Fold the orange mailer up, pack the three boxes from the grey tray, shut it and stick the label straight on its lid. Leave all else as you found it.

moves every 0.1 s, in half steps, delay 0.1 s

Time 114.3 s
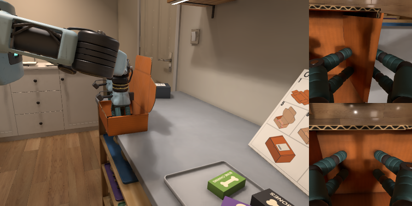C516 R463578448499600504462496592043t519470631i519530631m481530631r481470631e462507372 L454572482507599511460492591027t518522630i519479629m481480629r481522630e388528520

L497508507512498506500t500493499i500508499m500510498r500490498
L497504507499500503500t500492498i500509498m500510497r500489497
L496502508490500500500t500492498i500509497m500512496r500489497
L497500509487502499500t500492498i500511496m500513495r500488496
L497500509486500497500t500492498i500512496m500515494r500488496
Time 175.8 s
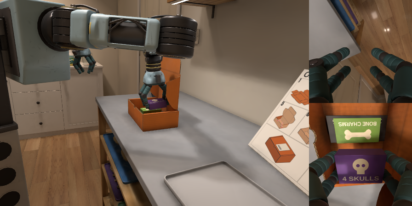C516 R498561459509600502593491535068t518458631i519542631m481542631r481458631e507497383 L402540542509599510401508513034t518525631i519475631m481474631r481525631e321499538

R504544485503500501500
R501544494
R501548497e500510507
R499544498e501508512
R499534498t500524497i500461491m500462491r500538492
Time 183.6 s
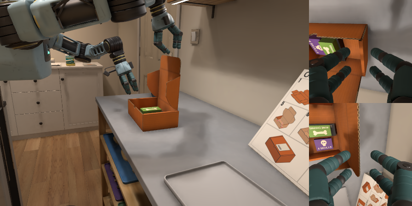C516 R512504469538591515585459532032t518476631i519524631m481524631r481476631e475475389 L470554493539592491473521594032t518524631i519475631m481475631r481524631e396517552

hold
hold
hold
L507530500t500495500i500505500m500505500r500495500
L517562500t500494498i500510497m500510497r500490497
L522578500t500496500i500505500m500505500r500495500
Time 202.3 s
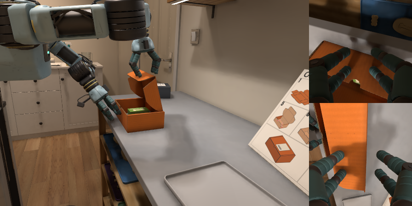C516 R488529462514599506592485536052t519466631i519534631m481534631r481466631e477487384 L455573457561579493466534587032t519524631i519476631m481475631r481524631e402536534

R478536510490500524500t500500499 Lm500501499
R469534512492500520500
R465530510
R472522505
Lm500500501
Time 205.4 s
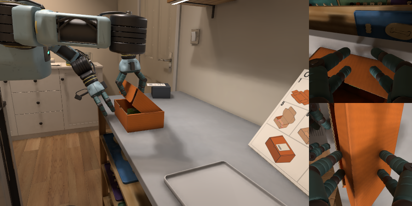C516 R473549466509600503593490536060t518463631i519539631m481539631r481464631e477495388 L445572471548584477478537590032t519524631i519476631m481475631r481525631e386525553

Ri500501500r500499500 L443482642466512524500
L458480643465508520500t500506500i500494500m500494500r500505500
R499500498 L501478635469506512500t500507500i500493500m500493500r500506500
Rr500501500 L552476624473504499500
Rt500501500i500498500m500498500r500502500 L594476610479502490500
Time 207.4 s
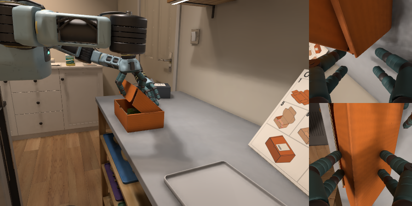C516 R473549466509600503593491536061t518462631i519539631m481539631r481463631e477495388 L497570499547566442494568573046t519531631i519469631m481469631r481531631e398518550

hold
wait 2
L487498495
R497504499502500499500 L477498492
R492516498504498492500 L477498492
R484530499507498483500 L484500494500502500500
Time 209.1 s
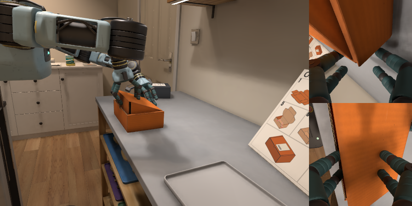C516 R468558465519598508591479536061t518463631i519540631m481540630r481463631e477499387 L494570498547566442494568573046t519531631i519469631m481469631r481531631e396518552

R470514489494500516500e499504503 L485424566t500497500i500505499m500505499r500495499
R479522490495500513500r500501500 L469412592t500488497i500520495m500520495r500480495
R488526494495500513500t500501500m500497501 L451414612500498500500t500495500i500505500m500505500r500494500e436456545
R493524497494500516500 L441418622502492499500i500503501m500504501r500496501
R496518498t500499500r500499500 L443438625506466501500t500498502i500499502m500499502r500501502
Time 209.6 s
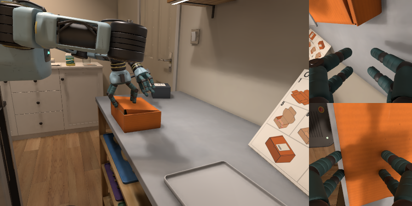C516 R464561464511599505592488537062t518463631i519542631m481541630r481464631e477500387 L490556511547566442494568573025t519522630i519481629m481481629r481518629e389512558

R496510498t500500501m500496500r500501500 L452458624508436502500t500495499i500508498m500508498r500492498
R500492500 L466480619509410499500t500483494i500526490m500525490r500475489
R503470501t500501500i500499500r500501500 L476494612505398494500t500495499i500508498m500508498r500492498
R508446502i500498500m500496500 L484500613492394481500t500503501i500494502m500494502r500507502
R511430502t500499499m500499500r500498500 L486502620478398469500
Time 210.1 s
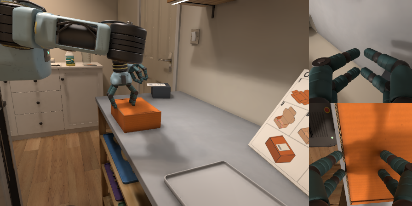C516 R464561464506600503593494537060t518463632i519539631m481539631r481464631e477501388 L482549537567569471462564567001t519511628i519494626m481493626r481506626e370503565

R510430500t500498500 L485506630460408460500t500506502
R508438502 L483506636446422457500t500502501
R504460499 L484508631441442461500
L486508612446460467500
L491506575464476479500
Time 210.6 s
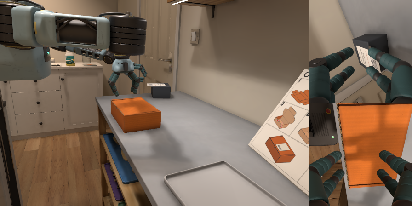C516 R466548464506600503593494537061t518462631i519538631m481538631r481462631e477495388 L479550567589546505454588512023t519520631i519481631m481481631r481519631e356504565

R499498498
hold
L498498501499498498500
hold
L499498498
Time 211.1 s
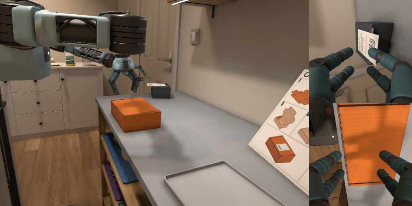C516 R466548464506600503593494537061t518461631i519538631m481538631r481462631e477495388 L479550574591541507459591497023t519520631i519481631m481481631r481519631e356504564

hold
hold
R499500496 L501498494
hold
hold
hold
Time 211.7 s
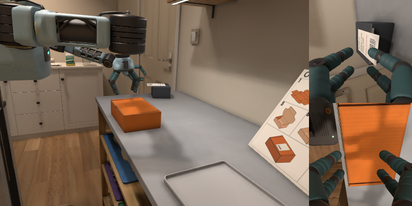C516 R466548464506600503593494537061t518461631i519538631m481538631r481462631e477495388 L479550574591541507460591497023t519520631i519481631m481481631r481519631e356505564

hold
L498500497
Re501492502 Le506494501
Re500488500 Le507490500
R499500496e498482501 L499500498e509486499
Re498480501 Le509486496
Re498476501 Le510486493
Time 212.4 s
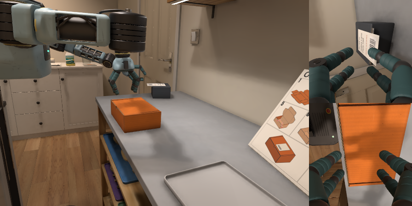C516 R466548464506600502593494537061t518461631i519538631m481538631r481462631e477493387 L479550574591540507460591498023t519520631i519481631m481481631r481519631e356503564

R499502498e498474501 L499500496e510486493
R499500498500500500500e498474504 Le509486492
Re498474504 Le510486490
Re497472502 L498498497e509484489
Re497472502 Le509486489
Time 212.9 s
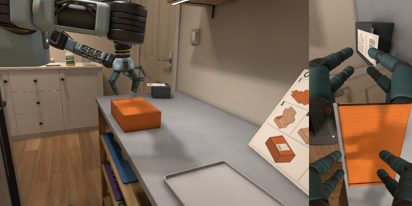C516 R466548464505600502593494537061t518461631i519538631m481538631r481462631e477489388 L479551574591540507460591498023t519520631i519481631m481481631r481519631e358500563

R498498497e498476501 L498498497500500500500e508488490
Re498482501 Le507490493
L498496497
hold
hold
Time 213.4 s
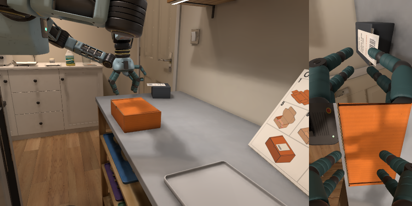C516 R466548464505600502593494537061t518461631i519538631m481538631r481462631e477484388 L479550574591540506460591497023t519520631i519481631m481481631r481519631e359498561

hold
R514492503501500497500t500505500i500495500m500495500r500505500 L498514494501500484500
R530488508503498493500 L494534495503500469500t500499500
R547482516505498489500t500505500i500495500m500495500r500505500 L490560500503498452500t500494498i500509497m500509497r500491497e489636415
R560478519505498487500t500505500i500495500m500495500r500505500 L487572506503496444500t500497500i500503500m500502500r500497500
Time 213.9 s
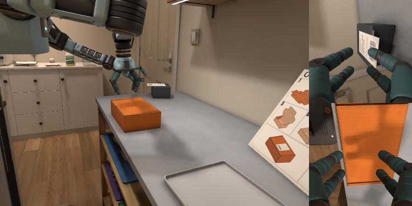C516 R469547465507600503592492538053t518465631i519535631m481534631r481466631e477483388 L480553573595531505469595498022t519519631i519481631m481481631r481519631e357509555

R568476521507498485500t500505500i500495500m500495500r500505500 L503566508504494453500t500492497i500512496m500512496r500488496
R571476521507498485500t500505500i500495500m500495500r500505500 L524546503503494469500t500502501i500498501m500498501r500502501
R563478520507498485500t500505500i500495500m500495500r500505500 L539526500503496483500t500494498i500509497m500509497r500491497
R552480515505498487500t500505500i500495500m500495500r500505500 L540512499502498492500t500499502i500500503m500500503r500500503
R533486509t500505500i500496500m500495500r500505500 L526504499r500499502
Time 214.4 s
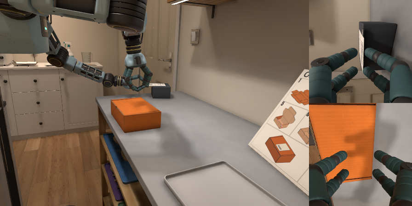C516 R481543470515599507591483538041t518472631i519529631m481529631r481471631e477481390 L482563575599507508493600499011t519514630i519487629m481487629r481512629e365522545

R515492504t500505500i500495500m500495500r500505500 Lt500499501i500500502m500500502r500500502
Rt500505500i500496500m500495500r500505500 Lt500496501i500503501m500503501r500497501
Rt500505500i500496500m500496500r500505500 Lt500495500i500505500m500505500r500496500
Rt500505500i500496500m500496500r500505500 Lt500495500i500505500m500505500r500496500
Rt500505500i500496500m500496500r500505500 L501498497i500503500m500503500
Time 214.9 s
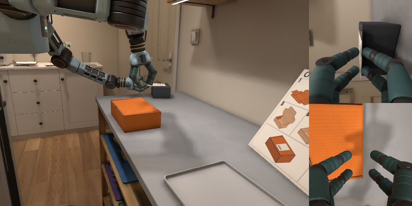C516 R486541471519598508590479539028t518479631i519523631m481522631r481478631e477480390 L486563575600506508494600500002t518509631i519491631m481491631r481509631e369523543

Rt500505500i500496500m500496500r500505500 Lt500492496i500512494m500512494r500487494
Rt500505500i500496500m500496500r500505500 Lt500482489i500527482m500527482r500473483
Rt500505500i500496500m500496500r500505500 Lt500474482i500538469m500538469r500462469
Rt500505500i500496500m500496500r500505500 Li500537469m500537469
Rt500505500i500496500m500496500r500505500
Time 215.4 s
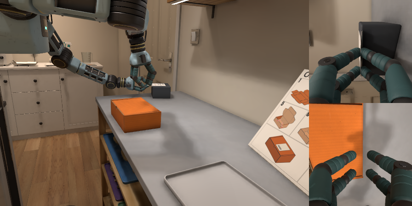C516 R486541471519598508590479539015t518487631i519518631m481517631r481485631e477480390 L486563575599506508494600500000t518505630i519495630m481495630r481505630e369523543

Rt500505500i500496500m500496500r500505500
Rt500505500i500496500m500496500r500505500
Rt500505500i500501500m500496500r500505500
Rm500501500r500505500
Rt500503498i500495498m500496498r500505498
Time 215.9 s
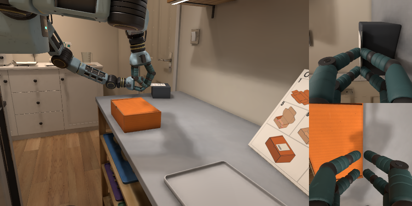C516 R486541471519598508590479539003t518495631i519514631m481511631r481493631e477480390 L486563575599506508494600500000t518505629i519495630m481495630r481505630e369523543

Rt500513493i500478491m500480491r500519490 Le504506492
Rt500521486i500465479m500467479r500531477 Le503514483
Rt500525482i500462472m500463471r500535470 Le505520475
Rt500519487i500470480m500471479r500529478 Le504524471
Rt500513492i500479487m500479487r500521486 Le507524468
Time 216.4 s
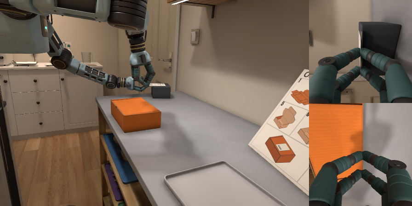C516 R486541471519598508590479539000t518499629i519508629m481507629r481497629e477480390 L486563575599506508494600500000t518505629i519495630m481495630r481505630e369525541

Rt500506496i500488493m500488493r500512492 L496494498
Rt500499500i500498499m500498499r500502498 L492484496e493512483
Rt500497501i500502500m500502500r500498500 L488468496e476502500
Rt500497501m500502500r500498500 L482444495501500504500
L478428486500498510500
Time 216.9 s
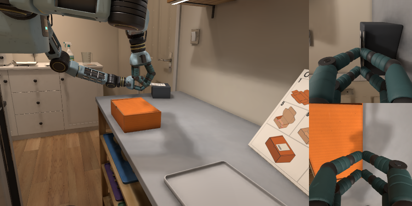C516 R486541471519598508590479539000t518496630i519510629m481509629r481495630e477480390 L485561575599506508494600500000t518505629i519495630m481495630r481505630e366528538

Rt500497502i500502502m500502502r500498502 L476430458499496513500
Rt500499501 L476442424498494511500
Ri500501502m500501502r500500502 L477462394498494508500
Rt500501500i500498500m500498500r500501500 L478478374499492506500
Rt500501500i500496500m500496500r500502500 L478488367498492504500
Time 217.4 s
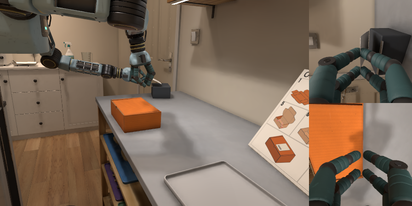C516 R486541471519598508590479539003t518493631i519512631m481511631r481492631e477480390 L481550565598514512486599498000t518505629i519495630m481495630r481505630e354524542

Rt500501500i500496500m500496500 L477492365498490504500
Rt500499500i500496500m500496500r500502500 L477492365499490503500
Ri500496500m500496500 L478492367499490503500
Rt500508496i500488494m500488494r500513493 L478492367499490503500e483538398
Rt500520489i500473483m500472482r500528481 L478492367499490503500e485532391
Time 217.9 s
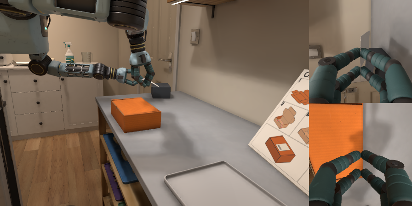C516 R486541471519598508590479539000t518493631i519508631m481508632r481493632e477480390 L477548538597517518483599496000t518505629i519495630m481495630r481505630e347533526

Rt500527483i500465472m500463471r500538470 L477492365499490503500e487528383
Rt500519488i500473481m500472480r500529479 L477492365498490504500
Rt500512493i500482488m500481487r500520487 L478494367498488504500
Rt500505497i500492495m500490494r500510494 L478494367499488506500
Rt500499500i500500499m500500499r500501499 L478492367501488504500e489484354
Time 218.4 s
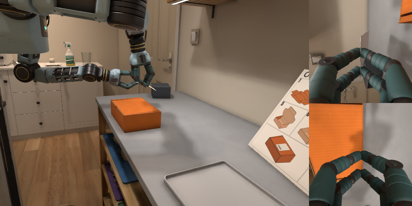C516 R486541471519598508590479539000t518496630i519506630m481506630r481496630e477480391 L472547509594521526480598494000t518505629i519495630m481495630r481505630e343538495

Rt500499500i500500499r500501499 L478492367501490504500e491476375
Rt500499500i500500499m500499499r500501499 L478492367498490504500e494474400
L478492367498490504500e502484440
Rt500502499i500497499m500496498r500504498 L479492368498490504500e516498477
Rt500513493i500481489m500480488r500520488 L480492373499490503500e529508497
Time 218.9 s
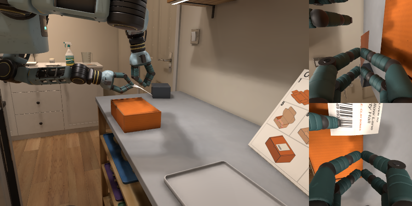C516 R486541471519598508590479539000t518494630i519508630m481508630r481494630e477480391 L468547484591524533477597492000t518505629i519495630m481495630r481505630e342534477

Rt500522485i500468476m500468475r500532474 L481494389499492503500e534510500
Rm500469475 L483494412500494500500t500477485r500464469e534510503
Rt500514491i500478485m500477484r500523483 L488496445500496500500e524508503
Rt500507496i500486492m500486491r500514491 Le515506504
Rt500501500i500496498m500495497r500505497
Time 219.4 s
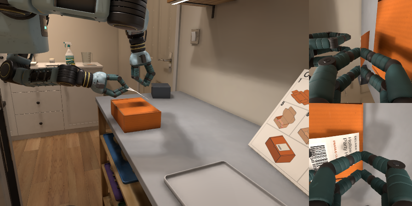C516 R486541471519598508590479539000t518496628i519506628m481506629r481496629e477480391 L465545462589525538477597490000t518505629i519495630m481495630r481505630e348536476

Rt500496501i500503501m500502500r500497500
Ri500503501m500502500
Rm500502500r500498500
Rt500507497i500490495m500491495r500509495
Rt500518490i500475483m500475483r500525483 L497500502
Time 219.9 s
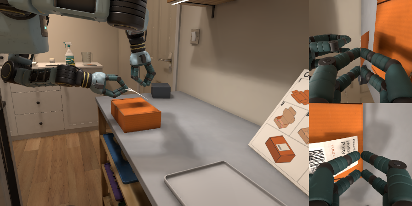C516 R486541471519598508590479539000t518492629i519509629m481509629r481493629e477480390 L465545462589526538476597490000t518505629i519495630m481495630r481505630e348536477

Rt500525483i500465472m500466472r500534471 L495502503
Rt500520487i500472478m500471478r500529477
Rt500513492i500480486m500480486r500520486
Rt500506496i500488493m500488493r500512493 L498500501
Rt501500500i500498499m500497499r500503499
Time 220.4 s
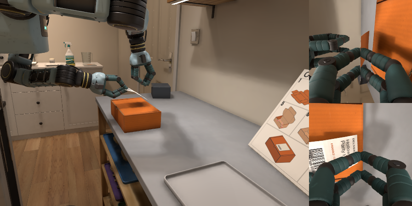C516 R486541471519598508590479539000t518495627i519506627m481506627r481496627e477480390 L464546462589526538476597490000t518505629i519495630m481495630r481505630e348536477

Rt500495502i500505502m500504502r500496502
hold
hold
Rt500508497i500489495m500489495r500511495
Rt500520489i500473482m500473482r500527482
Rt500526483i500464472m500465472r500535471
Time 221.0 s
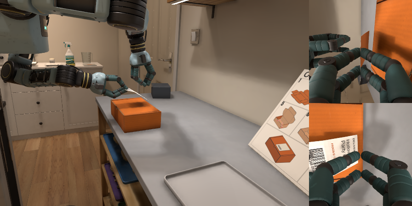C516 R486541471519598508590479539000t518495628i519506627m481506627r481496627e477480390 L464546462589526538476597490000t518505629i519495630m481495630r481505630e348536477

Rt500519488i500473480m500472479r500528478
Rt501513493i500481488m500480487r500520486
Rt501506497i500489494m500489494r500511493
Rt501500500i500499499m500498499r500502499
Rt500496502i500505502m500504502r500496502
Rt500496502i500505502
hold
Rt500510495i500486493m500485492r500514492
Rt500521487i500470480m500470479r500529479
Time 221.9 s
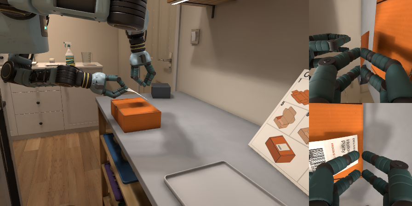C516 R486541471519598508590479539000t519493629i519508628m481508628r481494628e477480390 L464546462589526538476597490000t518505629i519495630m481495630r481505630e348536477

Rt500526483i500465473m500465472r500534471
Rt500518488i500473481m500473480r500527479
Rt500512494i500482489m500481488r500519488
Rt500506497i500490495m500490494r500511494
Rt500499501i500499500m500499500r500501500
Rt500496502i500505502m500504502r500496502
Ri500505502
hold
Rt500508496i500489495m500488494r500512494
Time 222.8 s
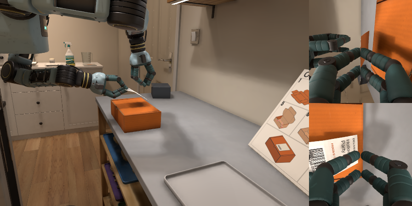C516 R486541471519598508590479539002t519491630i519510629m481509629r481492629e477480390 L464546462589526538476597490000t518505629i519495630m481495630r481505630e348536477

Rt500519489i500473483m500473482r500527482
Rt500526483i500464472m500465472r500535471
Rt500519488i500472480m500472479r500528478
Rt500513493i500481487m500480487r500520486
Rt500506497i500489494m500489494r500511493
Rt500500501i500499499m500498499r500502499
Rt500496502i500505502m500504502r500496502
Rt500496502m500504502
hold
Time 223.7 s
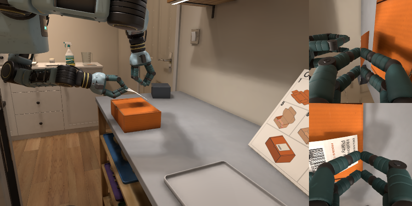C516 R486541471519598508590479539000t519493629i519508628m481508628r481494628e477480390 L464546462589526538476597490000t518505629i519495630m481495630r481505630e348536477

Rt500511494i500484492m500484491r500516491
Rt500522486i500469479m500469478r500531478 Lt500478486r500463468
Rt500526483i500465473m500465472r500534472
Rt500518489i500475482m500474481r500526481
Rt500511494i500483489m500482489r500517488
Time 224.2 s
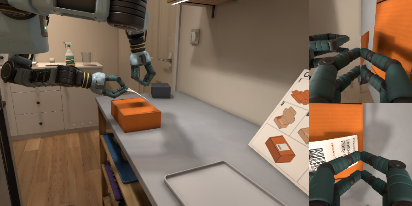C516 R486541471519598508590479539000t519495628i519506627m481506627r481495627e477480390 L464546462589526538476597490000t518505629i519495630m481495630r481505630e348536477

Rt500505498i500492496m500491495r500509495
Rt500498501i500501500m500501500r500499500
Rt500496502i500505502m500504502r500496502
hold
Rr500498501
Rt500511494i500484491m500484491r500516490
Rt500522486i500469478m500469478r500531477
Rt500525483i500466473m500466472r500534472
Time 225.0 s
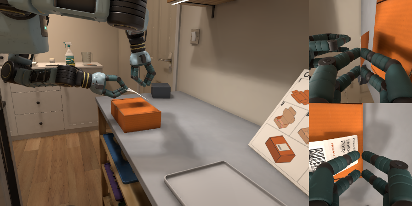C516 R486541471519598508590479539000t519495628i519506627m481507627r481495627e477480390 L464546462589526538476597490000t518505629i519495630m481495630r481505630e348536477

Rt500517490i500475483m500474482r500526482
Rt500510494i500484490m500482489r500517489
Rt500504498i500493496m500491495r500508495
Rt500498502i500502501m500501501r500499501
Rt500496502i500505502m500504502r500496502
Rt500496502i500505502
hold
Rt500511494i500485492m500484491r500516491
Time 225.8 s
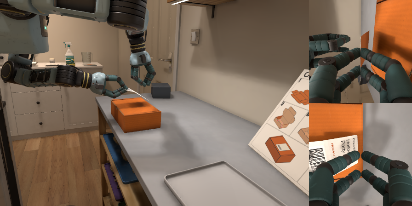C516 R486541471519598508590479539002t519491629i519510628m481509629r481493628e477480390 L464546462589526538476597490000t518505629i519495630m481495630r481505630e348536477

Rt500522486i500469479m500469478r500531478
Rt500526483i500465473m500466472r500534472
Rt500518489i500474482m500473480r500527480
Rt500512494i500482489m500481488r500519488
Rt500506497i500491495m500489494r500510494
R497504499t500499501i500500501m500499500r500501500 L497500499
R494524499t500496502i500505503m500504502r500495502 L493506497500502500500
R492546498i500505502r500496502 L492516496
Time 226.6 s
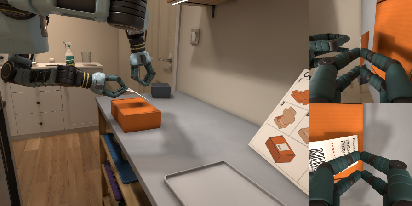C516 R486542471519598508590479539000t519494628i519506627m481507628r481495627e477480390 L464546462589526538476597490000t518505629i519495630m481495630r481505630e348536477

R489564498e496524505 L495532496500504500500
R489570498t499511495i500485492m500484491r500516491e496522505 L499544498498502504500
R492568498t499522487i500469479m500469478r500531478e495526503 L496554501493502515500
R494562499t500525483i500465473m500465472r500534471e495526506 L492554498490500524500e501498494
R496550501t500520487i500472479m500471478r500529477 L491538497490500521500e501498494
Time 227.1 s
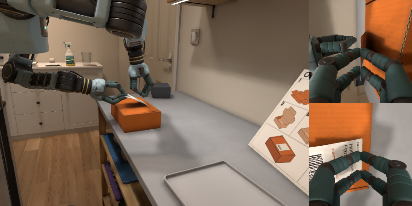C516 R484556471519598508590479539000t518496628i519505627m481506627r481496627e476486392 L464555462588532536470595488000t518505629i519495630m481495630r481505630e348536478

R497540499t500514492i500480486m500479485r500521485 L492520496t500484491i500528480m500528480r500471479
R496530501t500507496i500488493m500487492r500513492 Lt500495498i500509496m500509496r500491496
R497522499t500501500i500497499m500496498r500504498 Lt500501500i500499500m500499500r500501500
Rt500496502i500505502m500504502r500495502 Lt500503500i500496500m500497500r500503500
Rt500495502i500505502r500496502 L498498501t500505500i500494500m500494500r500506500
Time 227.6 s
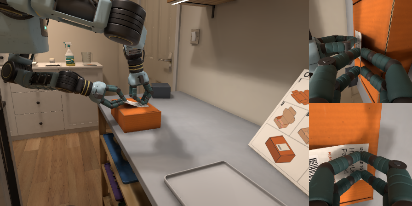C516 R484562471519598508590479539000t519495628i519507628m481508627r481495627e475489392 L463558461586538535465593486000t518507630i519493630m481493631r481507630e348536478

L498496501t500520500i500480500m500480500r500520500
Rt500507496i500484491m500484491r500514492 L498494501t500531501i500470501m500470501r500536499
Rt500518489i500469479m500469478r500528480 L498492501t500542497i500469500m500469500r500544496
Rt500522486i500465473m500464472r500533473 L496494501t500540496i500479500r500540495
Rt500522487i500467475r500533475 L492500498t500535495r500536494
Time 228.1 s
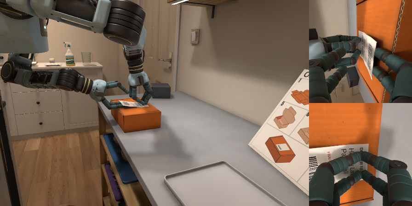C516 R484562471519598508590479539000t519497626i519506627m481507627r481497626e475489392 L464554461586537535466593485057t518536630i519462631m481462631r481535630e348536477

Rt500522487i500467475m500465474r500533475 L488508496t500529495i500495500m500495500r500531494
Ri500466475 L484508494t500526495r500529494
Rt500522487i500465474m500464473r500533474 L480510492t500524496
Rm500463472 L477508492r500525495
Rt500523486i500464473r500534473 L478508493t500520497r500522496
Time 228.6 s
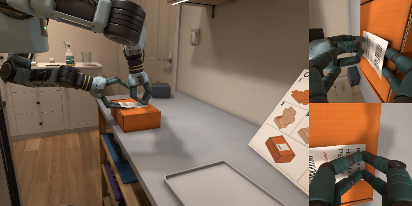C516 R484562471519598508590479539000t519497627i519507628m481507629r481498627e475489392 L463553461586537535466593485073t518547629i519457631m481457631r481547628e348536477

L478508493t500518497r500520497
Rm500462471 L478506493t500516498r500518498
L473504489t500505500i500502500m500503500r500505501
Rt500523485i500463471r500535472 L468502488t500491502i500510500m500511500r500487502
Rm500461470 L463498485t500482500i500521498m500521498r500474499
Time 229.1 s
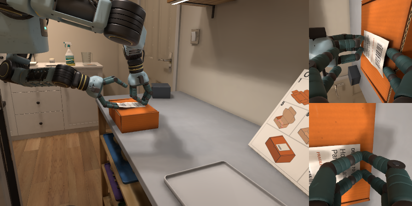C516 R484562471519598508590479539000t519498628i519507629m481507630r481498628e475489392 L459552460586537535466593485072t518547631i519459631m481459631r481547631e345535477

L460492484t500475498i500532494m500531494r500463495
Rm500461469 L461488483t500501500i500492500m500492500r500503500
Rt500498503i500499502m500497501r500498503 L460486491r500514501
L456486524
L449486560
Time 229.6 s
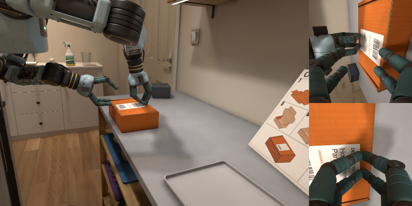C516 R484561471519598508590479539000t519497630i519509631m481509632r481497630e475489392 L451550458586538535465593485064t518541631i519462631m481462631r481539631e338533478

Rt500499500i500496498m500493497r500501500 L446486586
Rt500511494i500477488m500475486r500517490 L445486596
Rt500520487i500464475m500462473r500531477 L446484598
Rt500525482i500459467m500457464r500536469 L449484591
L464488564
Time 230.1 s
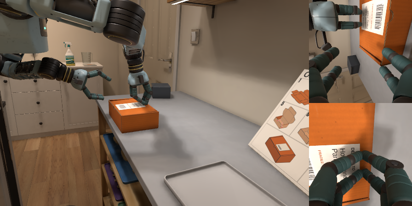C516 R484561471520598508590479539000t519498629i519507631m481508632r481499629e475489392 L441547474586538534465592485069t518543631i519457631m481458631r481543631e328530490

R499508498t500524483m500458465
L494498512
hold
hold
hold
hold
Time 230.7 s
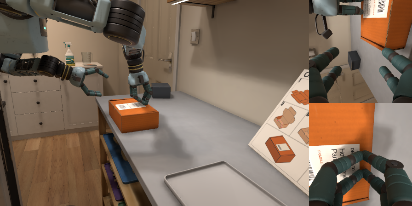C516 R484561471520598508590478539000t519498628i519507631m481508632r481499629e475489392 L438546480586538535465593485069t518543631i519457631m481458631r481543631e323528496

Rt500518488i500467476m500465474r500528478
Rt500512493i500475484m500473483r500520486 L502500499
Rt500506497i500484491m500482490r500512493
Rt500499500i500495497m500492496r500502498
Rt500503498i500488494m500486493r500508495 L500500500
Rt500514491i500473482m500471481r500523484
Rt500523484i500461468m500459466r500535470
hold
R478492489t500523485i500462469r500534471 L513496525
